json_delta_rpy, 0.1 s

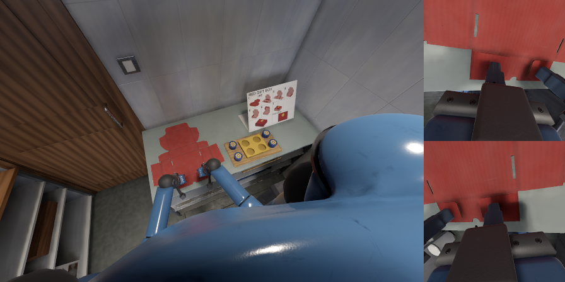R 404 -75 24, 24 25 -94, 1 -97 -25, 0. L 401 50 24, 23 -24 -94, 1 -97 25, 0. Base. Camera 91 -25 897, 51 -19 -84, -35 -94 0

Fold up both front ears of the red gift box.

{"right": {"position": {"x": 1.5, "y": -4.7, "z": 11.0}}, "left": {"position": {"x": 0.9, "y": 5.1, "z": 10.0}}}
